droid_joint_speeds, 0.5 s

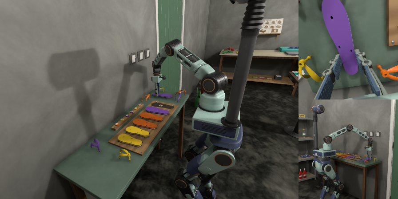R joints 24 58 -18 69 18 56 131, 546 -346 21, -1 1 -100, -8 100 1, 38. Torso joints 345. Base. Camera -40 858 612, 44 -78 -44, -88 -47 -6

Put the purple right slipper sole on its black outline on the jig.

[0.08, -0.44, 0.30, 0.62, -0.34, -0.26, -1.36, 0.75, 0.000, 0.000, 0.000, 0.000]
